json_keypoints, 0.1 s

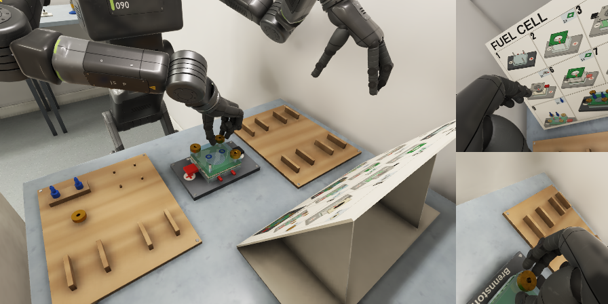R 449 34 60, 0 1 -100, -29 96 1, 28, tips 15 25 125, 24 68 125, 6 68 126, -10 40 66, -22 39 60. L 618 224 235, 0 0 -100, -94 -33 0, 96, tips 15 12 123, 21 -106 124, 4 -106 125, -13 -107 122, -28 -105 102. Base. Camera 889 -249 446, -63 45 -64, 56 83 3
{"right": {"points": [448.1, 33.6, 180.3, 455.6, 11.5, 60.2, 441.6, 57.4, 60.4], "thumb": [15.3, 25.2, 124.6], "index": [23.7, 68.3, 125.5], "middle": [6.2, 68.1, 125.5], "ring": [-9.8, 40.4, 66.3], "little": [-21.6, 38.9, 59.6]}, "left": {"points": [618.4, 224.7, 354.9, 563.6, 204.7, 235.0, 672.9, 243.6, 234.7], "thumb": [15.1, 12.0, 123.1], "index": [21.4, -106.0, 124.1], "middle": [3.9, -106.1, 124.9], "ring": [-13.1, -107.1, 121.6], "little": [-28.0, -104.5, 102.1]}, "base": [0.0, 0.0, 0.000]}

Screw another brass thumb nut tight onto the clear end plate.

{"right": {"points": [447.6, 34.6, 179.8, 465.3, 18.9, 59.7, 430.6, 52.0, 59.9], "thumb": [15.1, 24.6, 124.5], "index": [23.6, 68.9, 125.3], "middle": [6.2, 68.0, 125.6], "ring": [-9.9, 40.6, 65.5], "little": [-21.4, 38.8, 59.6]}, "left": {"points": [618.6, 225.1, 354.8, 563.7, 205.1, 235.0, 673.0, 243.9, 234.6], "thumb": [15.2, 11.7, 123.2], "index": [21.3, -106.0, 124.3], "ring": [-13.0, -106.2, 121.5], "little": [-28.2, -104.9, 102.1]}}
